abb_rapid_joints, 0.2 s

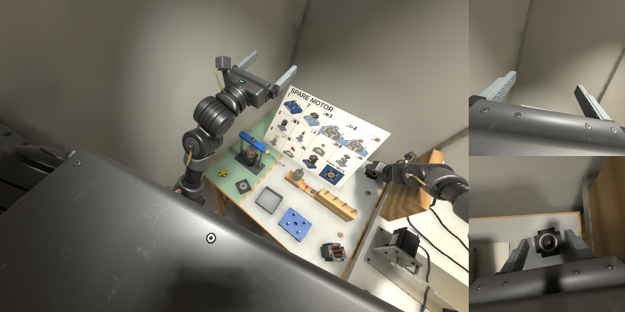R joints 67 28 -111 44 -22 -9 -63, 735 -394 39, 57 -6 -82, -10 -100 0, 70. L joints 15 -1 -9 140 -13 -52 -162, 544 138 502, 93 -30 20, -32 -95 7, 110. Torso joints 909. Base. Camera 112 30 751, 48 24 -85, 44 -90 0
T_ROB_R: MoveAbsJ [67.1,28.3,-110.6,43.7,-22.4,-9.2,-63.4], vmax, fine, tool0;
T_ROB_R: g_MoveTo 70.3;
T_ROB_L: MoveAbsJ [14.7,-0.8,-9.4,139.9,-12.7,-51.7,-162.5], vmax, fine, tool0;
T_ROB_L: g_MoveTo 110.0;
Set_torso [908.9];
Set_base [0.0,0.0,0.0];

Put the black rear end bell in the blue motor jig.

T_ROB_R: MoveAbsJ [65.2,26.4,-110.7,39.3,-21.0,-7.2,-64.0], vmax, fine, tool0;
T_ROB_L: MoveAbsJ [14.6,-0.9,-9.4,139.9,-12.6,-51.7,-162.6], vmax, fine, tool0;
